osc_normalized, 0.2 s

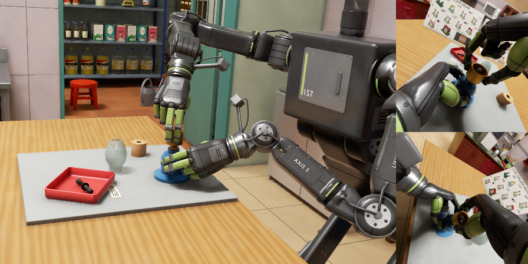R 476 -94 118, 4 -2 -100, 65 76 1, 34, tips 15 22 124, 23 70 125, 6 72 125, -10 43 56, -22 42 51. L 475 -87 53, 30 -81 -50, -94 -34 0, 52, tips 15 -14 125, 24 -81 126, 7 -80 125, -10 -41 58, -21 -40 53. Base. Camera 1033 852 459, -52 -80 -29, -85 53 7

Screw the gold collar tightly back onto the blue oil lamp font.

[0.000, 0.002, -0.041, 0.000, 0.000, 0.000, 0.60, 0.000, 0.000, 0.000, 0.000, 0.000, 0.000, 0.000, 0.000, 0.000, 0.000, 0.000, 0.000, 0.000, 0.000, 0.000, 0.000, 0.000, 0.000, 0.000, 0.000, 0.000, 0.24, 0.000, 0.000, 0.000, 0.000, 0.000, 0.000, 0.000, 0.000, 0.000, 0.000, 0.000, 0.000, 0.000, 0.000, 0.000, 0.000, 0.000, 0.000]
